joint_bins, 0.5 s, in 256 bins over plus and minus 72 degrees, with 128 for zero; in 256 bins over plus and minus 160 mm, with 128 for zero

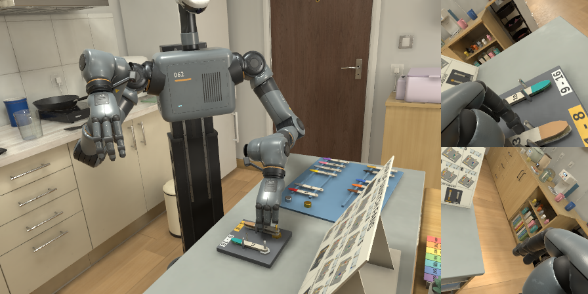R joints 19 38 9 138 41 -114 28, 480 -301 324, 0 1 -100, 100 0 0, 96, tips 17 -13 122, 29 106 123, 6 107 125, -18 107 121. L joints 18 28 -38 106 24 -64 17, 552 63 42, 0 -3 -100, -85 53 -2, 3, tips 17 -33 124, 25 -61 125, 6 -44 69, -13 -41 61. Torso joints 707. Base. Camera 1334 -260 596, -91 24 -34, 28 96 -7

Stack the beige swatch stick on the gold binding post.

128 128 128 128 128 128 128 255 128 128 128 128 128 128 128 128 128 128 128 128 128 128 128 127 127 129 128 8 127 132 129 129 124 129 128 128 128 128 128 128 128 128 128 128
